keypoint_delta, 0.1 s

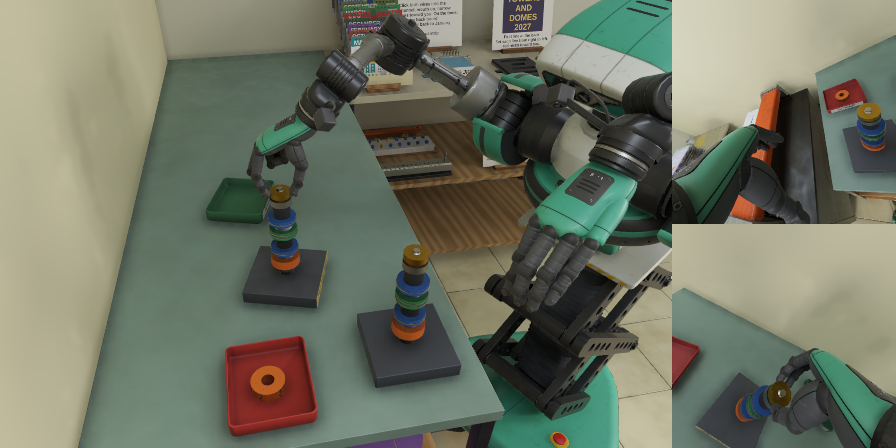R -98 476 748, -1 100 -1, -100 0 6, 29, tips 15 25 124, 24 69 125, 6 70 125, -10 42 56, -22 41 51. L 248 410 464, 0 100 0, 80 0 60, 96, tips 15 12 123, 21 -106 124, 4 -106 125, -13 -107 122, -28 -104 102. Base. Camera 691, 0 59 80, 100 1 0

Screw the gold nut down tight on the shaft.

R499500501484501496518501503t507545478i497477492m499477490r499501501l500500500 L500500501 B500500500
